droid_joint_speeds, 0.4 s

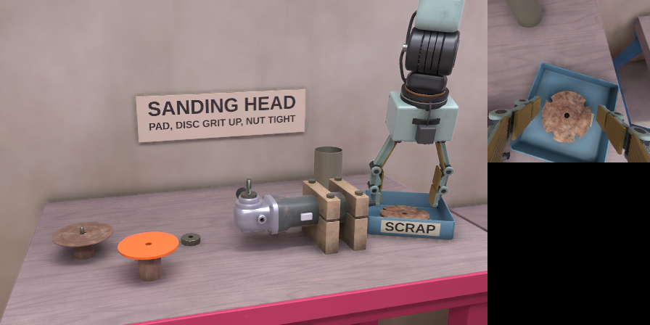R joints 58 38 136 -110 13 -22, 283 -539 59, -8 -27 -96, -96 29 0, 114. Torso joints 151. Camera 891 392 437, -23 -93 -27, -97 25 -1

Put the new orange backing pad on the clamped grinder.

[-0.12, -0.27, -0.01, 0.94, 0.00, -0.95, 0.36, 0.000]
